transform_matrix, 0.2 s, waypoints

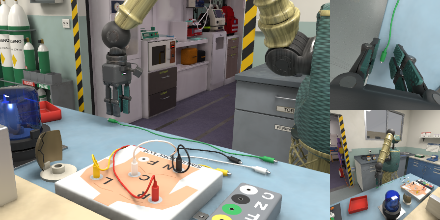R 520 -611 52, 0 -1 -100, 100 1 0, 32. Base. Camera 1273 105 360, -78 -55 -29, -58 82 0
matrix: -0.012 1.000 0.001 0.520 1.000 0.012 -0.010 -0.611 -0.010 0.001 -1.000 0.052; gripper: 0.032
base: 0.000 0.000 0.000

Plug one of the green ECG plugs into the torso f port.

matrix: -0.021 1.000 0.003 0.522 1.000 0.021 0.002 -0.611 0.002 0.003 -1.000 0.044; gripper: 0.019
base: 0.000 0.000 0.001
